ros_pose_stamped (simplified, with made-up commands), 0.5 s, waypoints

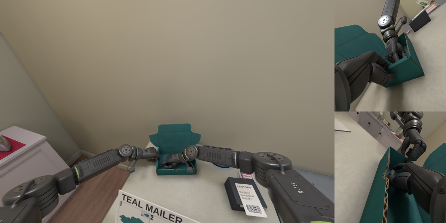R 505 -58 802, -3 19 -98, 32 93 17, 0, tips 28 66 79, 24 94 101, 5 34 54, -8 31 50, -18 32 46. L 532 11 848, 9 -40 -91, -20 89 -41, 0, tips 12 -34 102, 14 -49 105, 6 -37 52, -9 -36 47, -19 -36 43. Base. Camera 143 -9 1450, 83 -8 -56, -10 -100 0
right_pose: {position: {x: 0.5055, y: -0.0578, z: 0.8020}, orientation: {x: -0.161, y: -0.982, z: -0.094, w: 0.029}}
right_gripper: {position: 0.0000}
right_thumb: {thumb_x: 0.0276, thumb_y: 0.0656, thumb_z: 0.0793}
right_index: {index_x: 0.0244, index_y: 0.0940, index_z: 0.1011}
right_middle: {middle_x: 0.0048, middle_y: 0.0341, middle_z: 0.0539}
right_ring: {ring_x: -0.0082, ring_y: 0.0311, ring_z: 0.0497}
right_little: {little_x: -0.0185, little_y: 0.0317, little_z: 0.0460}
left_pose: {position: {x: 0.5322, y: 0.0111, z: 0.8481}, orientation: {x: -0.108, y: 0.971, z: -0.210, w: 0.023}}
left_gripper: {position: 0.0000}
left_thumb: {thumb_x: 0.0117, thumb_y: -0.0338, thumb_z: 0.1023}
left_index: {index_x: 0.0141, index_y: -0.0491, index_z: 0.1051}
left_middle: {middle_x: 0.0056, middle_y: -0.0374, middle_z: 0.0524}
left_ring: {ring_x: -0.0090, ring_y: -0.0361, ring_z: 0.0469}
left_little: {little_x: -0.0189, little_y: -0.0356, little_z: 0.0426}
base: {forward: 0.0000, left: 0.0000, turn_left: 0.000}

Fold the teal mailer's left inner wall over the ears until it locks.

right_pose: {position: {x: 0.5029, y: -0.0568, z: 0.7920}, orientation: {x: -0.182, y: -0.979, z: -0.086, w: 0.029}}
right_thumb: {thumb_x: 0.0276, thumb_y: 0.0655, thumb_z: 0.0792}
right_index: {index_x: 0.0241, index_y: 0.0927, index_z: 0.1013}
right_middle: {middle_x: 0.0048, middle_y: 0.0333, middle_z: 0.0537}
right_ring: {ring_x: -0.0082, ring_y: 0.0313, ring_z: 0.0503}
right_little: {little_x: -0.0184, little_y: 0.0317, little_z: 0.0459}
left_pose: {position: {x: 0.5332, y: 0.0103, z: 0.8478}, orientation: {x: -0.021, y: 0.990, z: -0.138, w: 0.015}}
left_thumb: {thumb_x: 0.0213, thumb_y: -0.0626, thumb_z: 0.0844}
left_index: {index_x: 0.0193, index_y: -0.0201, index_z: 0.0880}
left_middle: {middle_x: 0.0056, middle_y: -0.0375, middle_z: 0.0524}
left_ring: {ring_x: -0.0091, ring_y: -0.0362, ring_z: 0.0468}
left_little: {little_x: -0.0186, little_y: -0.0356, little_z: 0.0425}
